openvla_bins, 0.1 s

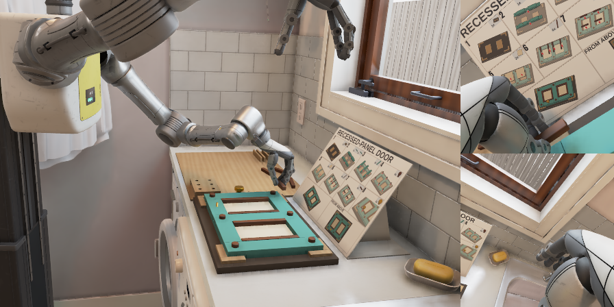R 155 -199 817, -5 96 28, 100 6 -3, 104, tips 9 -10 133, 25 112 135, 7 113 135, -11 113 131. L 163 89 1381, 1 95 30, -97 8 -24, 9, tips 16 -36 134, 25 -61 136, 7 -62 135, -11 -61 131. Base. Camera 560, 5 -96 -28

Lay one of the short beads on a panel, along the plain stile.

128 128 128 128 128 128 255 128 128 128 128 128 128 128 128 128 128 128 128 125 133 110 126 140 132 0 128 128 128 128 128 128 128 128 128 128 128 128 128 128 128
